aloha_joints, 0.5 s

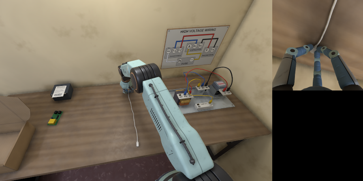R joints 12 63 55 -4 44 -67, 674 -167 16, 17 -11 -98, 54 84 0, 8, tips 0 -23 147, 5 2 147, -7 2 148. Torso joints 289. Base. Head -33 45. Camera 39 165 742, 59 -39 -71, -55 -83 0
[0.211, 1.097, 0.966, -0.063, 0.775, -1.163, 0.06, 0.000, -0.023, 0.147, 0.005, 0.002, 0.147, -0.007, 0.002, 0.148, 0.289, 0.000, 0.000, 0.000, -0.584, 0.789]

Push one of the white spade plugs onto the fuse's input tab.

[0.211, 1.072, 0.978, -0.063, 0.788, -1.164, 0.28, 0.000, 0.006, 0.130, -0.031, -0.018, 0.111, 0.032, -0.018, 0.109, 0.289, 0.000, 0.000, 0.000, -0.582, 0.789]
